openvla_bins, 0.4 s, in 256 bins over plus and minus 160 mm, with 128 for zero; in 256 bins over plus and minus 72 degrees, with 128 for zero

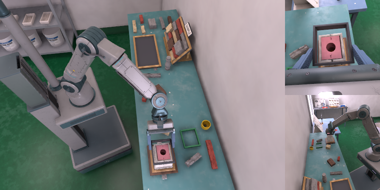R 88 231 873, 9 96 26, -100 10 -1, 95. Base. Camera 1019, -4 -54 -84

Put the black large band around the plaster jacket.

131 143 156 128 128 127 196 128 128 128
